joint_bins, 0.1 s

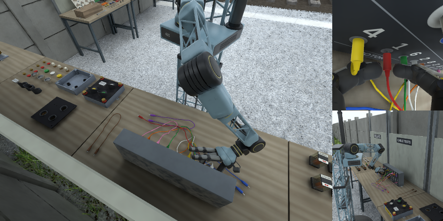R joints -40 95 41 87 62 -100 16, 493 498 62, 82 -35 -45, 13 -66 74, 15, tips 0 -20 157, 30 125 157, 0 18 160, -30 124 157. Torso joints 821. Camera 780 546 855, -43 -46 -78, -70 71 -3

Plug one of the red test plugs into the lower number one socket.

126 127 127 126 134 128 130 26 128 128 128 128 128 128 128 128 128 128 128 128 126
